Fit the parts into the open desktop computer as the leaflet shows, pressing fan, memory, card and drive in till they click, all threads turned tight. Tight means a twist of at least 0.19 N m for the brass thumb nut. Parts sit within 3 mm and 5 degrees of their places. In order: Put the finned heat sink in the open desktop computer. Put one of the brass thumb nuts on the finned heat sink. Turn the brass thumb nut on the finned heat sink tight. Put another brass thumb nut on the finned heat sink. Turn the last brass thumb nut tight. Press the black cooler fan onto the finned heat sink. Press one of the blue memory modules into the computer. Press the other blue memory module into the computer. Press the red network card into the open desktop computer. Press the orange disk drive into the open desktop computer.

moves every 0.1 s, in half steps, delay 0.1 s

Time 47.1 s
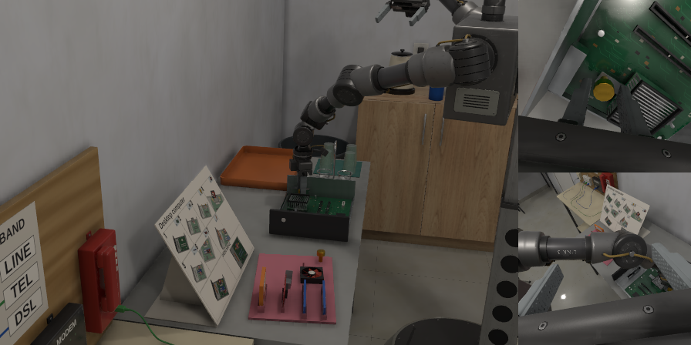C521 R606556740441550437427501569110e653523845 L541710763500600500515500401032e574602721

hold
L500498500500488500500
L500498500500446500500
L500500500500400500500
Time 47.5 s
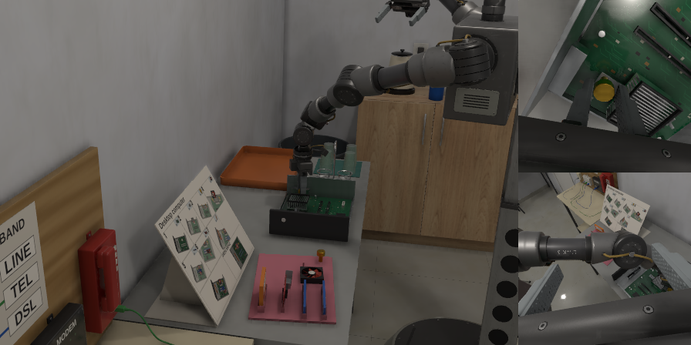C521 R606556740441550437427501569110e653523845 L542710763500600500518500402028e574602721

L500500500500376500500e520532504
L500500500500370500500
L500500500500372500500
L502502500500372500500e523520512
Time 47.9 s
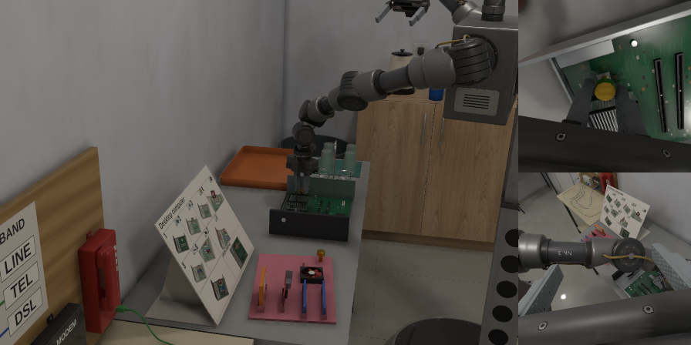C521 R606556740441550437427501569110e653523845 L541709763500600500581500442028e577608722

L502500498498372500500e510506505
L500500498498372500500e502500502
L498500500500372500500e498498500
L500500500500370500500e500500500
